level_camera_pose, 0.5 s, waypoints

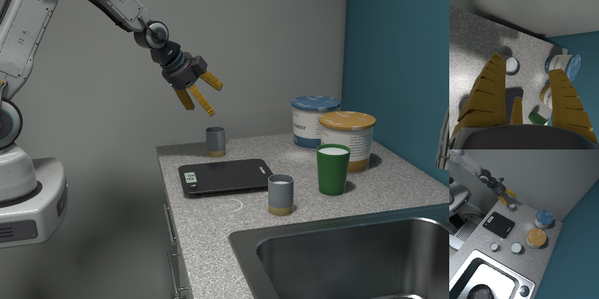R -54 327 1260, 50 78 37, 59 -62 51, 81. Camera 477, -1 34 94, 100 3 0
R486582565550578537559438551081

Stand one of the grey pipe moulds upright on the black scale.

R495601571549579537563438548081
